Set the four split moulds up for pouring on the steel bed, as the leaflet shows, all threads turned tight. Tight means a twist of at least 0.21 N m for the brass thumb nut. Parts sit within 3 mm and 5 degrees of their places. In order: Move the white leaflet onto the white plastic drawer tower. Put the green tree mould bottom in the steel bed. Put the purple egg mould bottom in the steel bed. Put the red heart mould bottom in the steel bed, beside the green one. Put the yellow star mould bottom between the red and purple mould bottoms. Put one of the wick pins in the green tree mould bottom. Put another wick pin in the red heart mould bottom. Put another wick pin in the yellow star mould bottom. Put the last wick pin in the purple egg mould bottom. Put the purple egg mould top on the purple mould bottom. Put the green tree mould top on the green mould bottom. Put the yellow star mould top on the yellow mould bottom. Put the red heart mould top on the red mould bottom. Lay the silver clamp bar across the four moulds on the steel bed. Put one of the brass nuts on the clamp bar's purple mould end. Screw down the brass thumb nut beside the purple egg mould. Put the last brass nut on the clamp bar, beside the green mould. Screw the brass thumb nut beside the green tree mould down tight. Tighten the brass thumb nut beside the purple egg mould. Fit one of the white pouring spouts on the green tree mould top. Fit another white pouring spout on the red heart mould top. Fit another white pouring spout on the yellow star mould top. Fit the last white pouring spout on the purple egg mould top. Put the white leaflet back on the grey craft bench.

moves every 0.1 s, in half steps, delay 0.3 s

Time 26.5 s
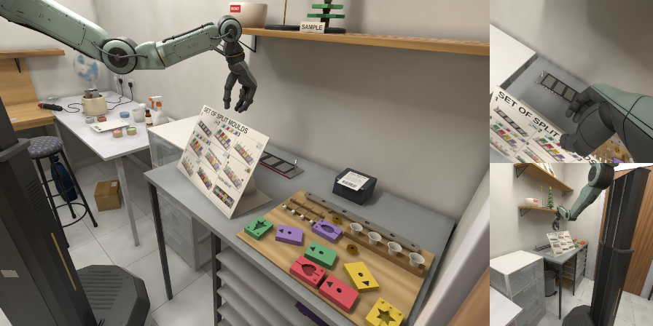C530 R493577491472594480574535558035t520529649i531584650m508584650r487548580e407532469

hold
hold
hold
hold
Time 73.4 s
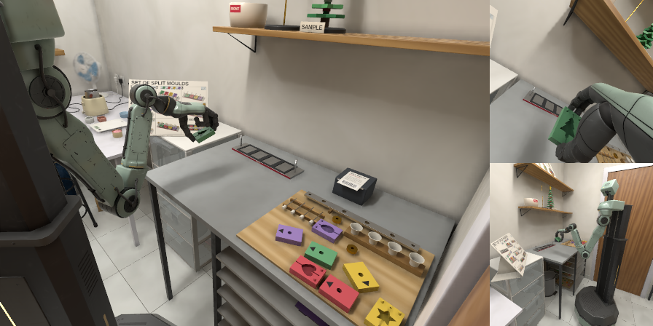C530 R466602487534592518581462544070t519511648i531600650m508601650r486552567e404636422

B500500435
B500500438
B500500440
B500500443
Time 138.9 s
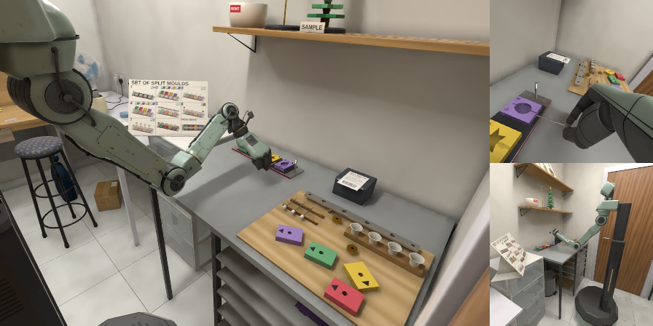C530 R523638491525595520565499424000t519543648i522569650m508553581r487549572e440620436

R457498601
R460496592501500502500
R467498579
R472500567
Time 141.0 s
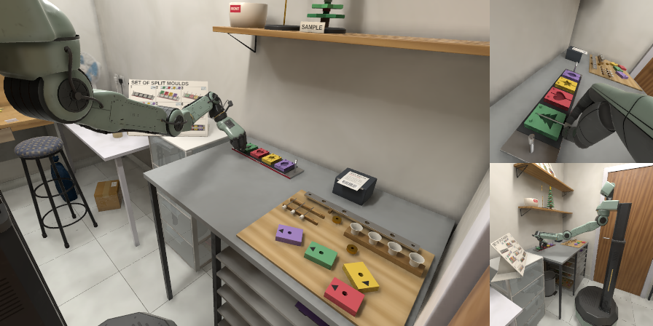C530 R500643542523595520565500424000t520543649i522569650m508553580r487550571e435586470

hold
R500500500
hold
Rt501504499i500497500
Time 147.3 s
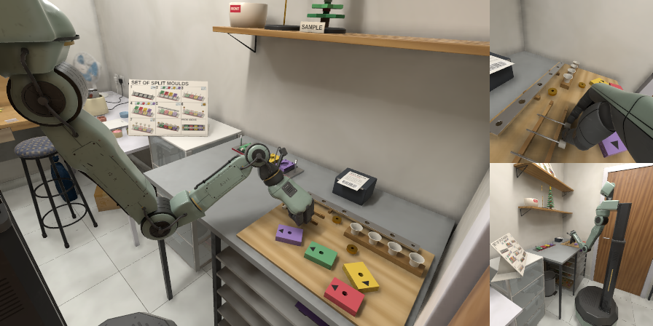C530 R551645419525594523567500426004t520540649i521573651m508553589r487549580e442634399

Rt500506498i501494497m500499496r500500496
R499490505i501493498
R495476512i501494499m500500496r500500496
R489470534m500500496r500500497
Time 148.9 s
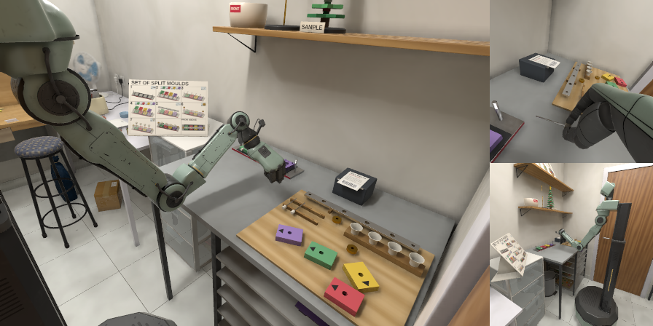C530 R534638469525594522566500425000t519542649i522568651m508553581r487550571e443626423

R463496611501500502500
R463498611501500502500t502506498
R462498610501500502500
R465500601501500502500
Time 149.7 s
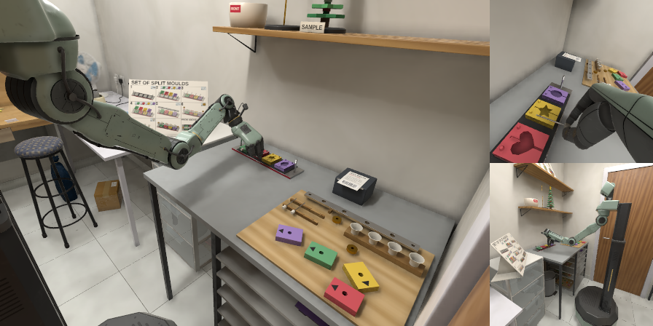C530 R518638517524595519564499424000t520542648i522569651m508553581r487550571e441605453

R496508509
R499508503
hold
hold
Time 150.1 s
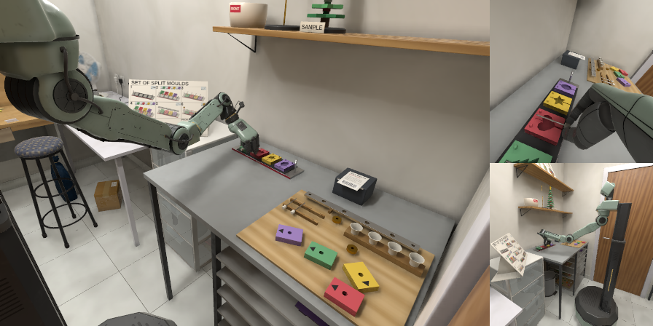C530 R514639528524595519564499423000t520542648i522569651m508553581r487550571e440597461

hold
hold
hold
R498508497502500499500
R497516495
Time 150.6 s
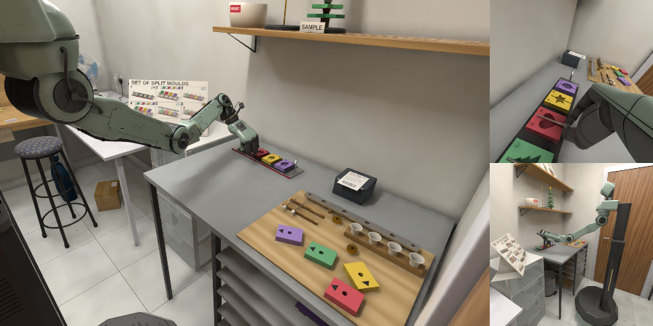C530 R514640528524595519564499423000t520542648i522569651m508553581r487550571e440597461

R498516497502498499500
R500510500
R501506502
R503502501
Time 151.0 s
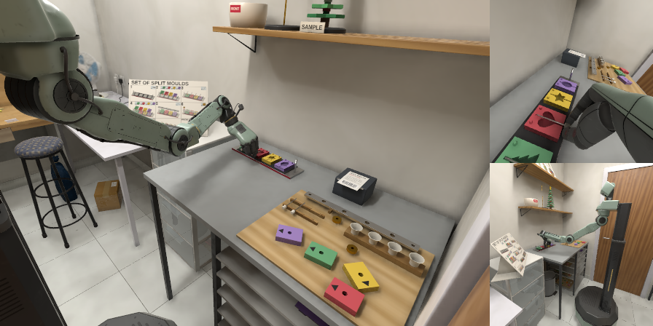C530 R514643527525595520564500424000t520542648i522569651m508553581r487550571e440599460

R503500501
hold
hold
hold
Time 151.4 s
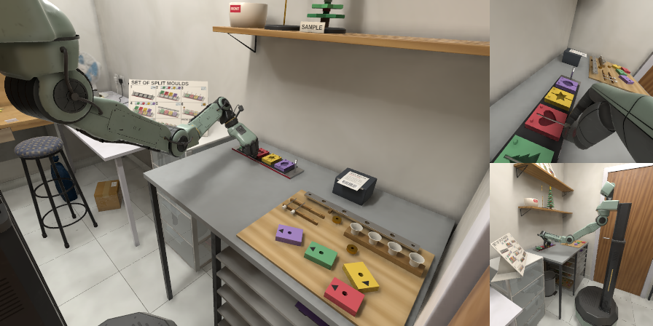C530 R514644528525595521565500424000t520542648i522569651m508553581r487550571e440599459

hold
Rt500503500i500497499
Rt500499500i500499500
Ri500501500
Ri500501500
Rt500499500i500501500
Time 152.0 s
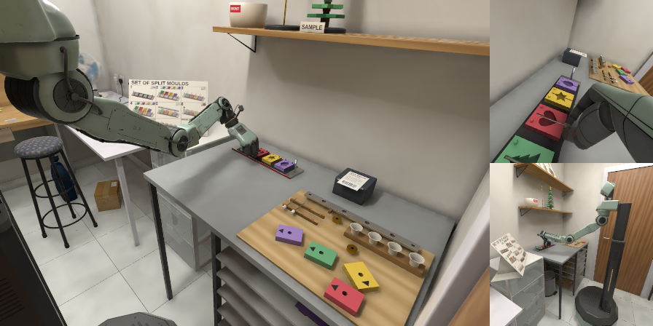C530 R514644528525595521565500424000t520542649i522569651m508553581r487550571e440599459

Ri500502500
Rt501497500i500503500
hold
Rt500498500i499503500m500500503r500499503
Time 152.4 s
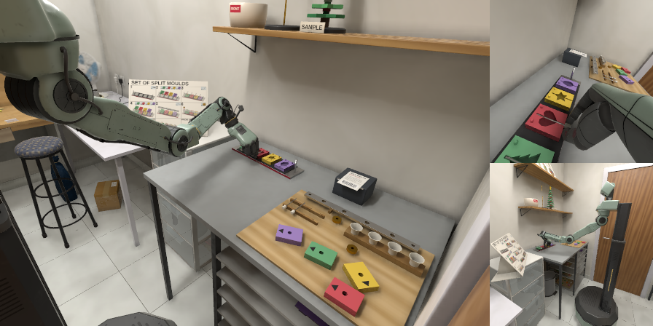C530 R514644528525595521565500424002t520540649i521570651m508553581r487550571e440599459

hold
R500498500
R499496498
R497490499
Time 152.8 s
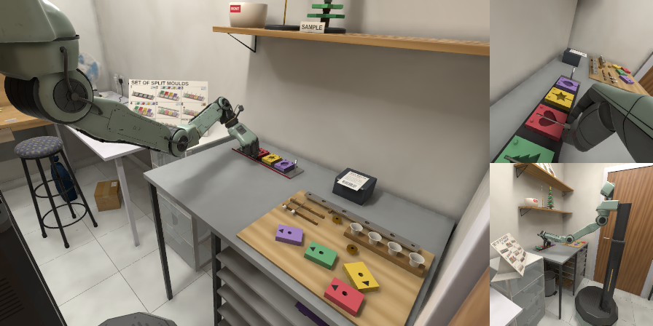C530 R514644528525595521565500424006t520538649i521573651m508553581r487550572e440599459

R496484498t499501500m500500502r500500502
R499480491i500500499m500500503r500500504
R506476478
R514476455m500500503r500500503
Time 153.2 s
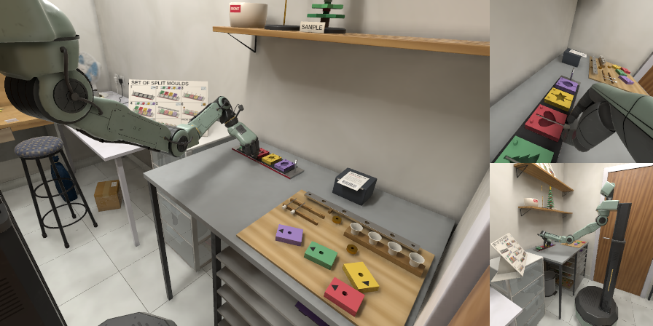C530 R514643528525595521565500424007t520538649i521574651m508553583r487549574e440600459

R522480430
R528486408m499500502
R533488393i500499500m499500502r500500501
R535492385500500500500
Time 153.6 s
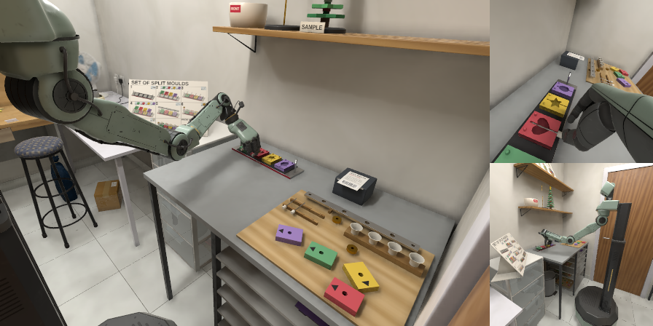C530 R515638522525595521565500424006t519538649i521574650m508553587r487549578e440603456

R537492384
R535492385499498498500
R535492385
R535492385
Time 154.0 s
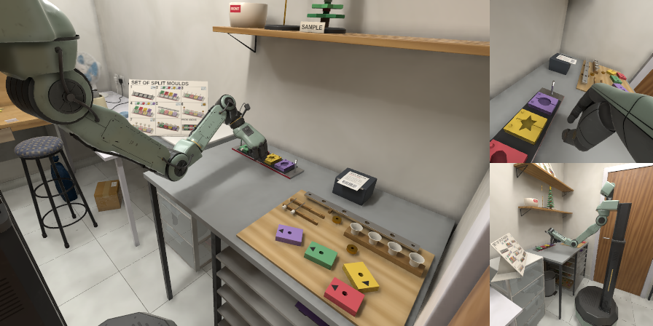C530 R522635500525594522565500424005t519538649i521574650m508553589r487549580e441616442

R535490385500500500500
R535492385
R535492385
R535492385499500498500
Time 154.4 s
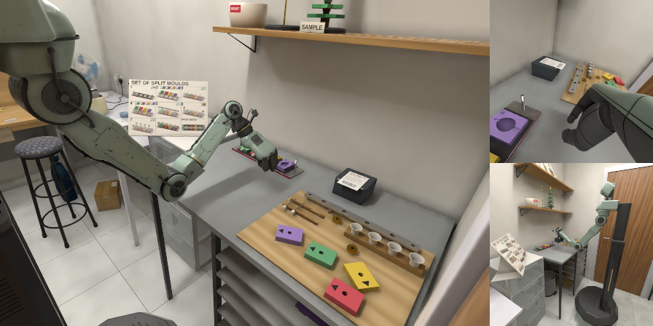C530 R530633475525594522566500425005t519538649i521573650m507553589r487549580e443624428

R536490387
R533494396
R527498411
R522504430499500498500
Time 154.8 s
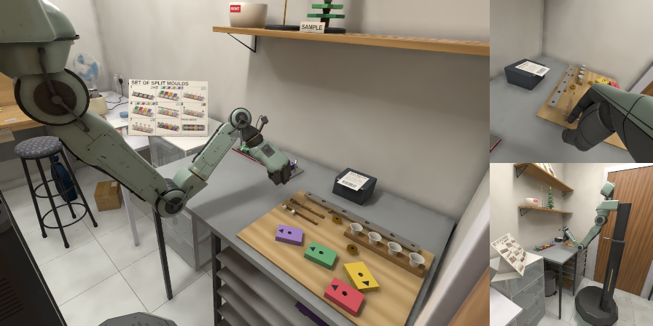C530 R538631449525594523567501426005t519538649i521573650m507553589r487549580e444629415

R516506452
R507510473
R503512489
R501510497500500500500
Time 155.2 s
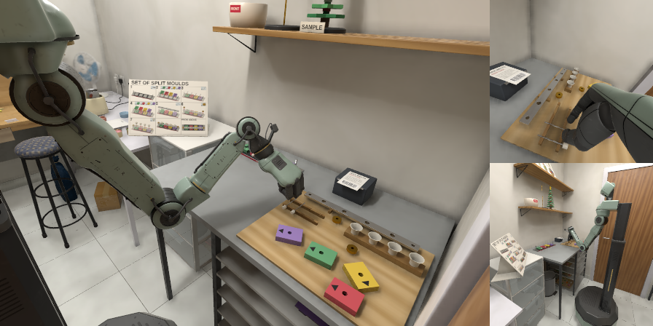C530 R544630430525594523567500426005t519539649i521573650m507553589r487549580e446631406

hold
hold
hold
hold
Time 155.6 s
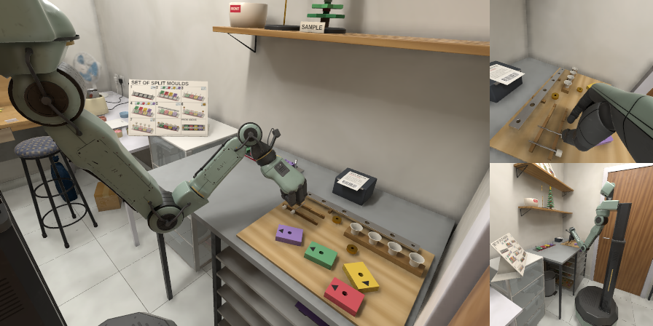C530 R545632426525594523567500426005t519539649i521573650m507553589r487549580e445632403

hold
R500514500
R500532500
R500544500
R499544498
R499538498
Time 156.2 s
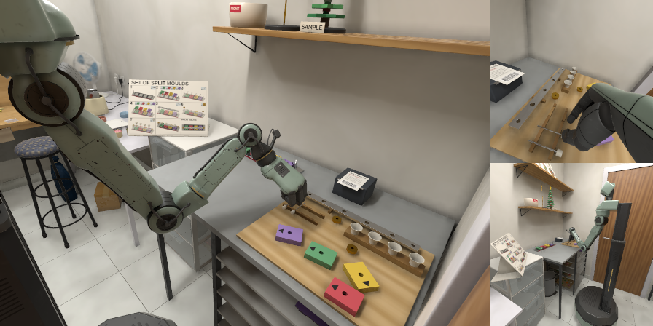C530 R545634426525594523567500426005t519539649i521573650m507553589r487549580e444632403

R500526500
R500518500
R500510500
hold
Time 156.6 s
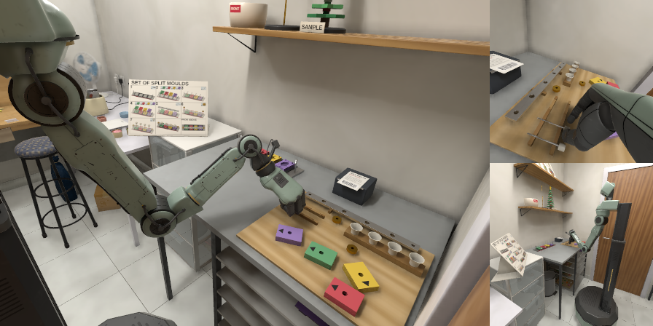C530 R545643426525594523567500426005t519539649i521573650m507553589r487549580e440634401

hold
R500500500
hold
Rt500502500i500499500
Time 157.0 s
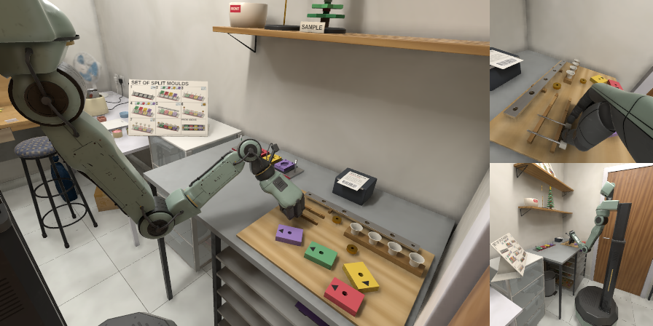C530 R545645426525594523567500426005t519539649i521573650m507553589r487549580e439635401

Rt500505500i500496500
hold
Rt500505500i501496500
Rt500501500i500499500
Rt501504498i501495498m500499498r500500498
R498498501m501500496r500500496
R498484508t501506498i501494498
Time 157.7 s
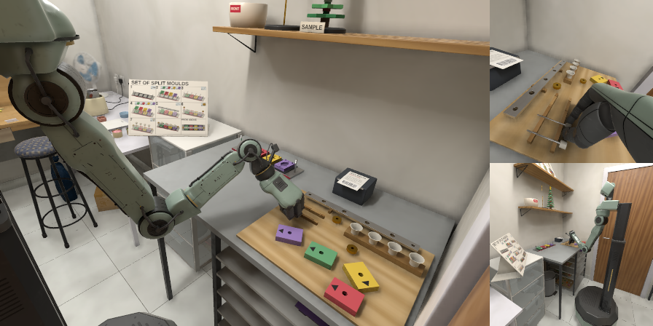C530 R545645426525594523567500426000t519542649i521571650m507553589r487549580e439635401

R497470523t500506499m500500496r500500496
R490470552m500500496r500500497
R484478581m500500496r500500497
R480486602498502501500m500500496r500501497
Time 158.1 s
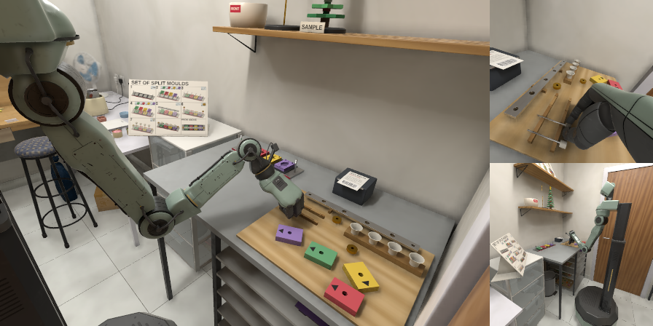C530 R545644426525594523567500426000t520542648i522569650m508553586r487549576e439635401

R478494614
R475498618
R477496617499502503500
R477496617
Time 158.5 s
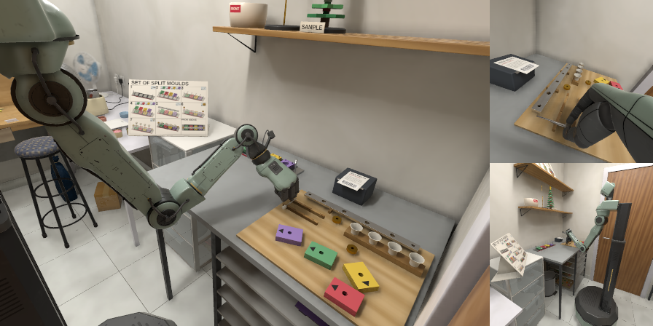C530 R542639442526594522567500425000t519543649i522569650m508553581r487549572e442631409

R477496617
R475498618501500502500
R477498617
R478496614500502500500
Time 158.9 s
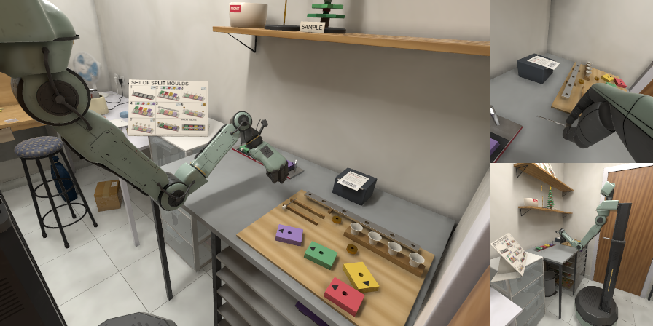C530 R537638468525595521565499424000t519543649i522569650m508553580r487550571e444625424

R479498611
R480500597501500502500
R483502579501500502500
R490504554
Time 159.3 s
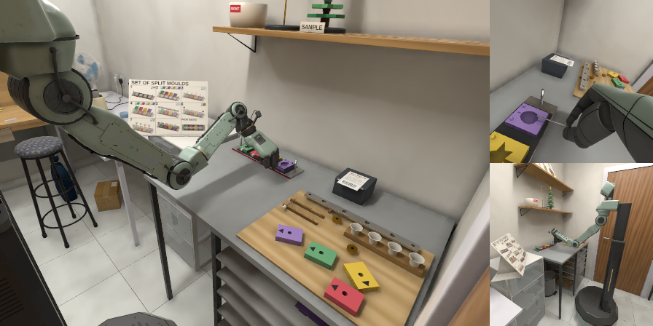C530 R532638494525595520564499423000t519543649i522569650m508553580r487550571e446615439

R494508534
R497510515t502506498i500496499
R500508507
hold
